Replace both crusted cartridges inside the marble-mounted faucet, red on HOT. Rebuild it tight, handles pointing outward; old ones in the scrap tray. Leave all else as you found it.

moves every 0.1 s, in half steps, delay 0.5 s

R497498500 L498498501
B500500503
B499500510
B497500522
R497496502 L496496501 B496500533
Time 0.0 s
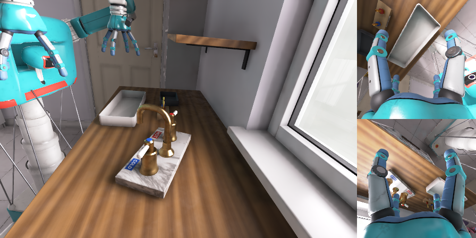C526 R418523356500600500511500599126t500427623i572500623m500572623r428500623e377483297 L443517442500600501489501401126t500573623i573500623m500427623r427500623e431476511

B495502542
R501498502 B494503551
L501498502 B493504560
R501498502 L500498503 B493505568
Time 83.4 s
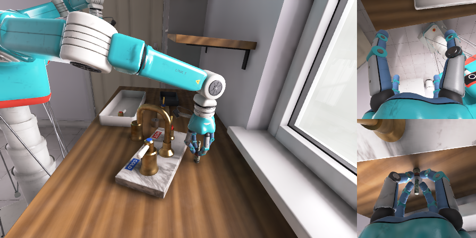C526 R525580368500600500594500535020t500484624i517500623m500518624r483500624e458506346 L394517506500600500567501425126t500573623i573500623m500427623r427500623e334476542

R499452498i492500496
R499454498t500504498i495500497m500494497r506500497
R499462498t500502499i497500499m500497499r503500499
R500478500
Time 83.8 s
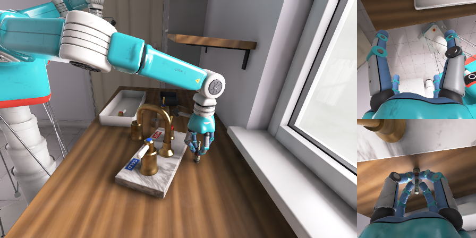C526 R524577368500600500594500535018t500486623i516500623m500517623r484500623e457504345 L395517506500600500567501425126t500573623i573500623m500427623r427500623e334476542

R500492500
hold
hold
R497508500
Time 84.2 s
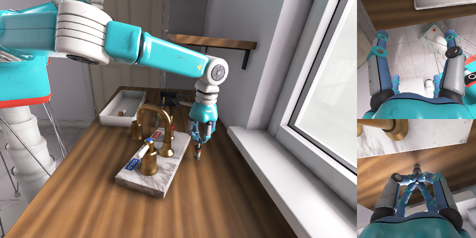C526 R524569368500600500594500535005t500491621i510500620m500510620r492500620e457501344 L394517506500600500567501425126t500573623i573500623m500427623r427500623e334476542

R497522500
R499528498
R500526497
R499526498
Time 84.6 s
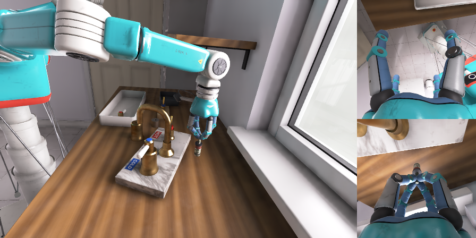C526 R525566368500600500594500535005t500491621i510500620m500510621r492500621e457501344 L395517506500600500567501425126t500573623i573500623m500427623r427500623e334476542

R499528498e503506508
R499528498m500497498
R500524500
R499514498t500501500i499500500m500499500r501500500
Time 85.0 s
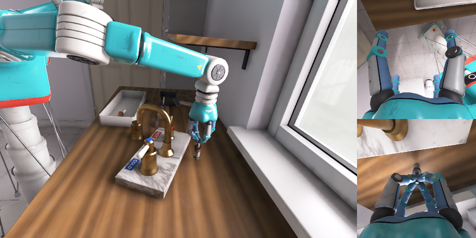C526 R525571368500600500594500535005t500491621i510500620m500510621r492500621e457502344 L395517506500600500567501425126t500573623i573500623m500427623r427500623e334476542

Rt500499500i501500500m500501501r499500500
Rt500497500i502500500m500503500r498500500
Rt500496500i504500500m500504500r496500500
Rt500495500i505500500m500505500r495500500
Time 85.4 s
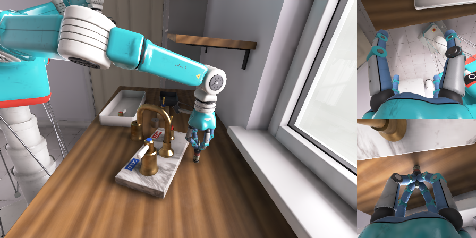C526 R524578368500600500594500535005t500491621i510500620m500509620r492500621e458505346 L394517506500600500567501425126t500573623i573500623m500427623r427500623e334476542

Rt500484502i516500502m500515502r483500502
Rt500481503i519500503m500518503r480500503
Rt500488502i520500503r485500502
Rt500496501i516500502m500506501r494500501
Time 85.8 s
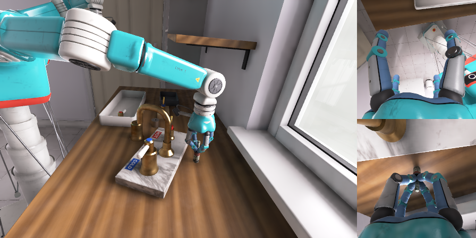C526 R524579368500600500594500535006t500491620i511500621m500510621r491500621e458505346 L394517506500600500567501425126t500573623i573500623m500427623r427500623e334476542

Ri504500501m500500501
Ri495500500r501500500
Ri492500500m500499500
hold
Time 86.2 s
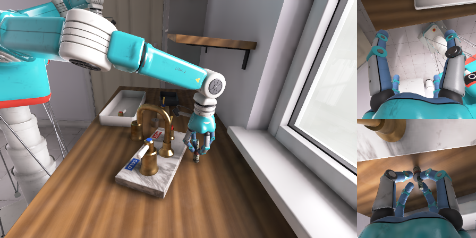C526 R524579368500600500594500535031t500477622i522500621m500522622r479500622e458505346 L394517506500600500567501425126t500573623i573500623m500427623r427500623e334476542

hold
hold
hold
Rt500504500i496500500m500496500r503500500
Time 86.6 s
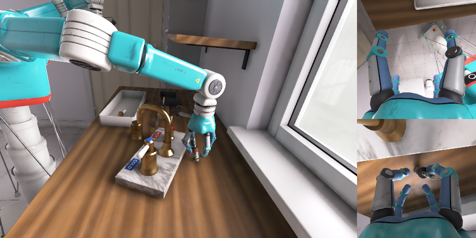C526 R524579368500600500594500535041t500473623i533500623m500527623r472500623e458505346 L394517506500600500567501425126t500573623i573500623m500427623r427500623e334476542

Ri495500500m500495500r504500500
Rt500504500i495500500m500495500r504500500
Rt500504500i495500500m500495500r504500500
Rt500504500i495500500m500495500r504500500
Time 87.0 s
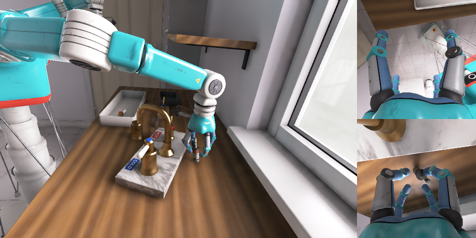C526 R524579368500600500594500535040t500473623i527500623m500527623r473500623e458505346 L394517506500600500567501425126t500573623i573500623m500427623r427500623e334476542

Rt500504500i495500500m500495500r504500500
Rt500504500i495500500m500495500r504500500
Rt500504500i495500500m500495500r504500500
Rt500504500i495500500m500495500r504500500
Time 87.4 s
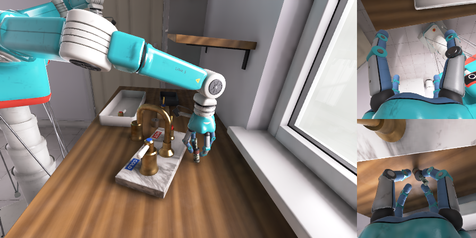C526 R524579368500600500594500535032t500477623i523500623m500522623r476500623e458505346 L394517506500600500567501425126t500573623i573500623m500427623r427500623e334476542

Rt500504500i494500500m500495500r504500500
R499496498t500499500i494500499m500499499r504500500
R499484498t500499500i498500499m500500499r505500500
R499468498r505500500
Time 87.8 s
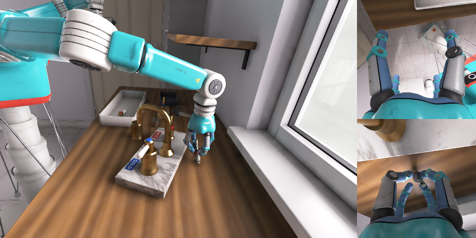C526 R524579368500600500594500535023t500482623i518500623m500518623r480500623e458505346 L394517506500600500567501425126t500573623i573500623m500427623r427500623e334476542

R500456500r505500500
R497452500i501500500r505500500
R497456500r505500500
R499464498r505500500
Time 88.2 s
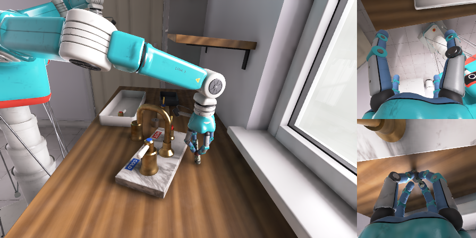C526 R524579368500600500594500535018t500484623i514500624m500515624r485500623e458505346 L394517506500600500567501425126t500573623i573500623m500427623r427500623e334476542

R500476500r506500500
Rt500502499i497500499m500497499r503500498
Rt500506497i492500496m500492496r507500495
Rt500505500i495500500m500495500r502500500
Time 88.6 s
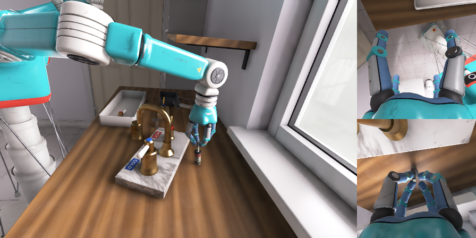C526 R524571368500600500594500535019t500483623i513500623m500515623r490500623e457502345 L394517506500600500567501425126t500573623i573500623m500427623r427500623e334476542

hold
Rt500502502i498500502m500498502
R499500498t500504500i496500500m500495500
R499508498t500506500i494500500m500494500
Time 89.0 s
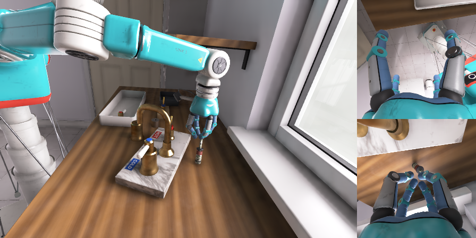C526 R525566368500600500594500535018t500483623i513500623m500515623r495500623e457500344 L394517506500600500567501425126t500573623i573500623m500427623r427500623e334476542

R499520498t500506499i494500499m500493499
R499526498t500507499i495500499m500493499
R499526498t500504498i494500497m500493497r504500498
R499526498t500507497i491500496m500490495r507500496
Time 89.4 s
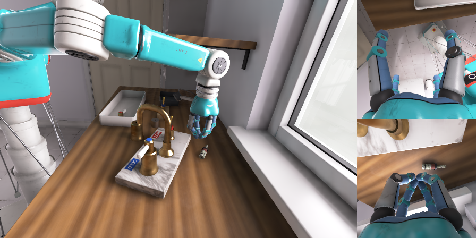C526 R525566368500600500594500535010t500488623i509500623m500511624r497500623e457500344 L394517506500600500567501425126t500573623i573500623m500427623r427500623e334476542

R500528500t500507496i491500495
R498526501
R499524498
R499512498t500501498i497500498m500496497r501500498
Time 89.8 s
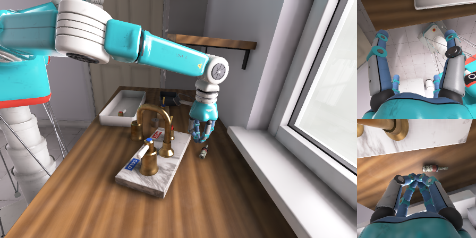C526 R525570368500600500594500535005t500491625i507500625m500509625r495500624e457502345 L394517506500600500567501425126t500573623i573500623m500427623r427500623e334476542

Rt500490499i510500499m500509498r488500499
Rt500484499i519500499m500517498r479500499
Rt500484499i520500499m500517499r479500500
hold
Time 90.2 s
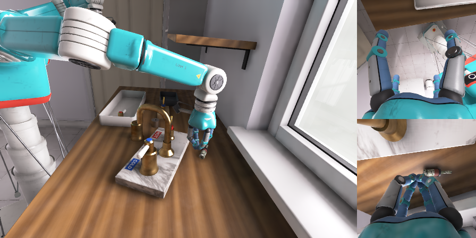C526 R524577368500600500594500535004t500492624i506500624m500508625r496500624e458505345 L395517506500600500567501425126t500573623i573500623m500427623r427500623e334476542

hold
Ri503500500
hold
hold
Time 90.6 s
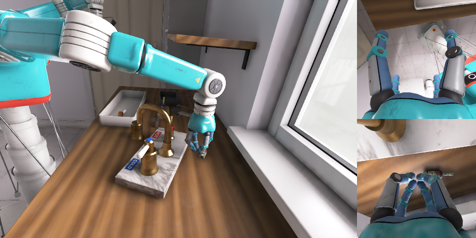C526 R524579368500600500594500535017t500484623i512500623m500514623r488500623e458505346 L394517506500600500567501425126t500573623i573500623m500427623r427500623e334476542

R499504498
R499510498t500503500i497500500m500495500r504500500
R499508498t500504500i496500500r505500500
R500502500t500504500i496500500m500495500
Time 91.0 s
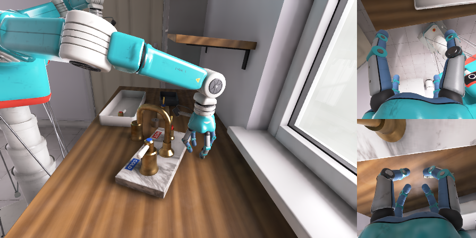C526 R524579368500600500594500535040t500473623i527500623m500527623r473500623e458505346 L394517506500600500567501425126t500573623i573500623m500427623r427500623e334476542

Rt500504500i496500500m500494500r505500500
Rt500504500i496500500m500494500r505500500
Rt500504500i496500500m500494500r505500500
Rt500504500i496500500m500494499r505500500
Rt500504500i496500500m500494499r505500500
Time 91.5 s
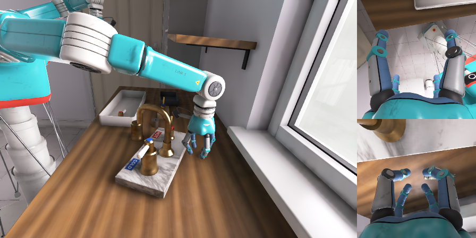C526 R524581368500600500594500535035t500475623i525500623m500524623r476500623e458506346 L395517506500600500567501425126t500573623i573500623m500427623r427500623e334476542

Rt500504500i496500500m500495500r505500500
Rt500504500i495500500m500495500r505500500
R499496498t500504500i495500500m500495500r505500500
R497482500t500504500i495500500m500495500r506500500
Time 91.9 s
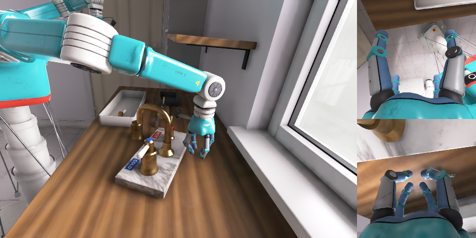C526 R525581368500600500594500535024t500480623i520500623m500518624r481500623e458507346 L394517506500600500567501425126t500573623i573500623m500427623r427500623e334476542

R497466500t500504500i495500500m500495500r506500500
R499456498t500504500i495500500m500495500r506500499
R499452498t500504501i495500500m500495500r506500500
R500454500t500504500i495500500r506500499
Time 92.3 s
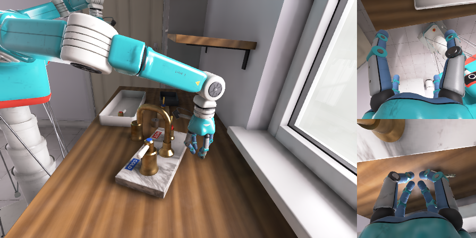C526 R525581368500600500594500535014t500485623i516500623m500512623r486500623e458506346 L394517506500600500567501425126t500573623i573500623m500427623r427500623e334476542

R497464500t500505500i494500500
R499478498t500503499i497500498m500495497r506500497
Rt500505497i492500496m500490495r510500495
Rt500505497
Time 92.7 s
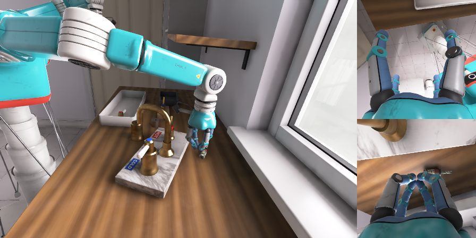C526 R525574368500600500594500535003t500490623i510500623m500507624r492500624e457503345 L394517506500600500567501425126t500573623i573500623m500427623r427500623e334476542

Rr510500495
R497500500t500505498
R497510500
R499520498m500492495
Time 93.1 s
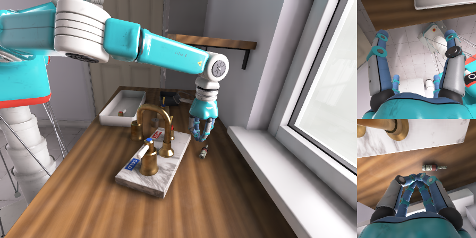C526 R524567368500600500594500535001t500492624i508500625m500507625r492500625e457501344 L394517506500600500567501425126t500573623i573500623m500427623r427500623e334476542

R500526497r509500495
R499526498e505506506
R497528500
R498526501m500492496
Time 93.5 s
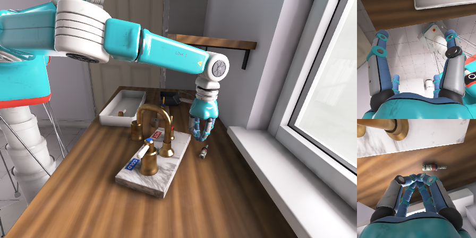C526 R524568368500600500594500535000t500493624i508500624m500506625r493500625e457501344 L394517506500600500567501425126t500573623i573500623m500427623r427500623e334476542

R499526498
R500522497t500504497m500493496r508500495
R500512500t500498499i500500498m500500498r501500498
Rt500487500i511500499m500512499r488500499
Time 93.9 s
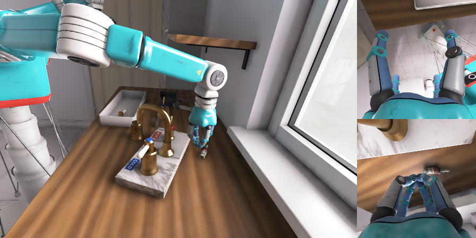C526 R524574368500600500594500535000t500493624i508500624m500506624r493500625e457503345 L395517506500600500567501425126t500573623i573500623m500427623r427500623e334476542

Rt500484499i518500499m500521499r480500499
Rt500483500i518500500r481500499
Ri512500500r487500500
hold
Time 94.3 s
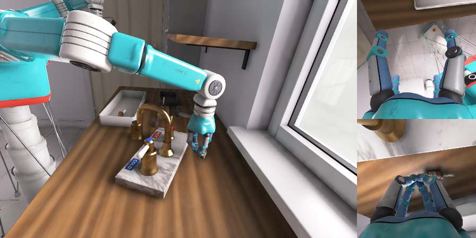C526 R525580368500600500594500535000t500493623i508500624m500506624r493500624e458506346 L394517506500600500567501425126t500573623i573500623m500427623r427500623e334476542

Rr498500500
hold
Rm500499500
Rm500499500
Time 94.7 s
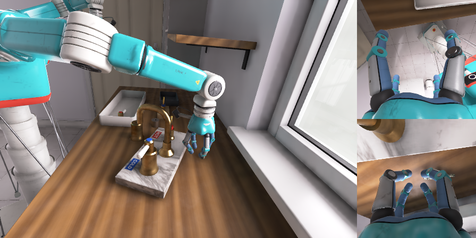C526 R525580368500600500594500535034t500476623i523500623m500524623r476500623e458506346 L394517506500600500567501425126t500573623i573500623m500427623r427500623e334476542

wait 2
R499498498
Rt500504500i497500500m500496500r504500500
R499500498t500505500i496500500m500495500r505500500
Rt500505500m500495500r505500500
R499500498t500505500i496500500m500495500r505500500
Rt500505500i496500500m500495500r505500500
Rt500505500i496500500m500495500r505500500
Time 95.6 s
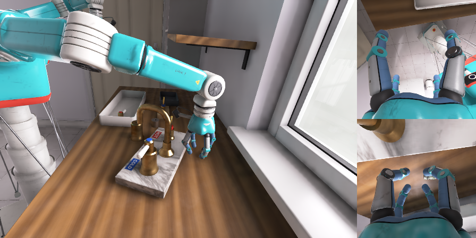C526 R525580368500600500594500535040t500473623i527500623m500526623r473500623e458506346 L394517506500600500567501425126t500573623i573500623m500427623r427500623e334476542

Rt500505500i496500500m500495500r505500500
Rt500505500i496500500m500495500r505500500
Rt500505500i496500500m500495500r505500500
Rt500505500i496500500m500495500r505500500
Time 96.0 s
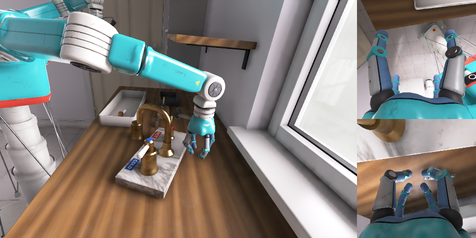C526 R524581368500600500594500535028t500479623i523500623m500521623r478500623e458506346 L394517506500600500567501425126t500573623i573500623m500427623r427500623e334476542

R500494500t500505500i495500500m500494500r506500500
R500482500t500505500i495500500m500494500r506500500
R497466500t500505500i495500500m500494500r506500500
R497454500t500505500i495500500m500494500r506500500
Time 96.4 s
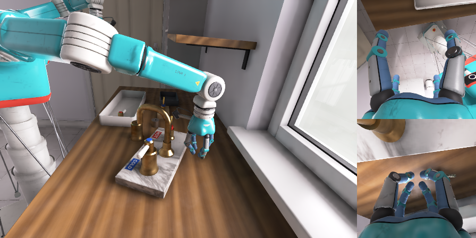C526 R524581368500600500594500535017t500485623i518500623m500515623r484500623e458506346 L394517506500600500567501425126t500573623i573500623m500427623r427500623e334476542

R499450498t500505500i495500500m500494499r506500499
R499456498i495500500m500495499r506500499
R497466500i494500500
R500478500i493500499
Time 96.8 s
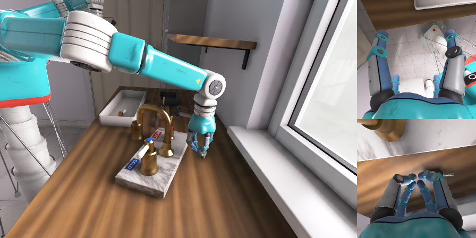C526 R525578368500600500594500535005t500491623i513500623m500509624r490500624e458506346 L395517506500600500567501425126t500573623i573500623m500427623r427500623e334476542

Rt500506497i494500497m500493496r508500496
Ri494500496m500492496r509500495
R499498498
Rt500506497i493500496m500492496r510500495
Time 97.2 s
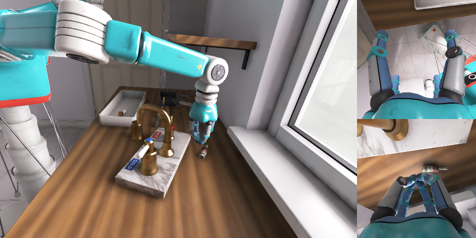C526 R524569368500600500594500535000t500494625i510500624m500507625r492500625e457502344 L394517506500600500567501425126t500573623i573500623m500427623r427500623e334476542

R499502498m500491495
R499514498
R499524498
R499526498t500506496
R498526501m500492496
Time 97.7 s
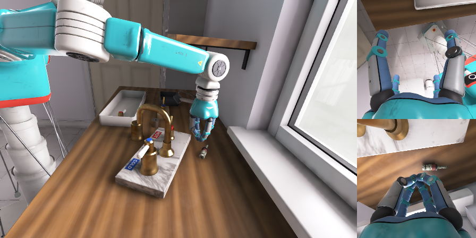C526 R525568368500600500594500535000t500494625i509500624m500506625r492500625e457501344 L394517506500600500567501425126t500573623i573500623m500427623r427500623e334476542

R498528501
R499528498r509500495
R499524498
R499518498t500504497i495500497m500494496r507500496
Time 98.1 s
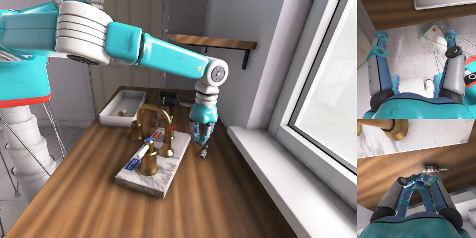C526 R525572368500600500594500535000t500495625i509500624m500506624r492500625e457502344 L395517506500600500567501425126t500573623i573500623m500427623r427500623e334476542

Rt500494499i504500498m500504498r497500498
Rt500484499i514500499m500516499r484500499
Rt500481500i518500500m500521500r480500499
Rt500483500m500518500
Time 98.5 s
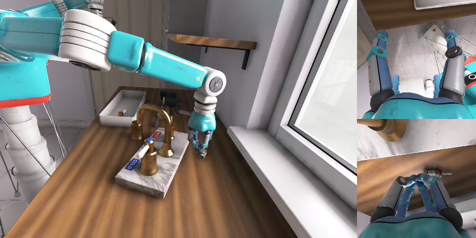C526 R525578368500600500594500535000t500494624i508500624m500506624r492500625e458505345 L395517506500600500567501425126t500573623i573500623m500427623r427500623e334476542

Rt500491500r490500500
Rr496500500
hold
hold
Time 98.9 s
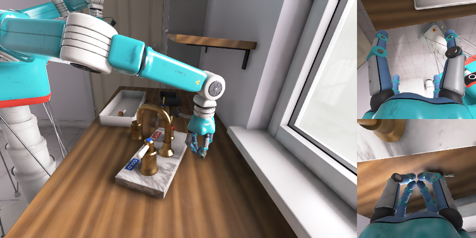C526 R525580368500600500594500535015t500485623i515500622m500513623r486500623e458506346 L394517506500600500567501425126t500573623i573500623m500427623r427500623e334476542

Rt500501500m500499500r501500500
Rm500499500
hold
hold
R499488498
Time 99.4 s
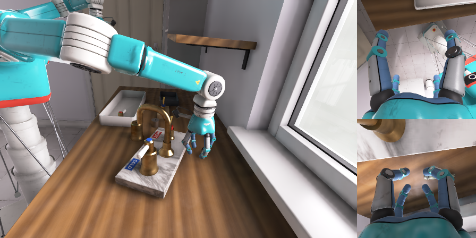C526 R525580368500600500594500535040t500473623i527500623m500527623r473500623e458506346 L394517506500600500567501425126t500573623i573500623m500427623r427500623e334476542

R499478498
R498474501
R498476501
R499484498
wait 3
